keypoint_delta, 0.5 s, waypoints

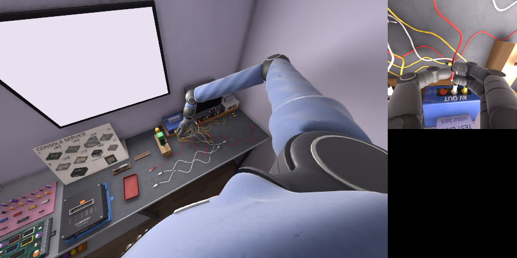R -76 841 606, -19 98 -1, -84 -16 -51, 2, tips 0 -14 159, 15 9 161, -15 12 162. Base. Head -29 52. Camera 926, 0 79 62, 100 0 0

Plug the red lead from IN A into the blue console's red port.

R496516530496499499503500505t500518488i500486491m500483489 B500500500
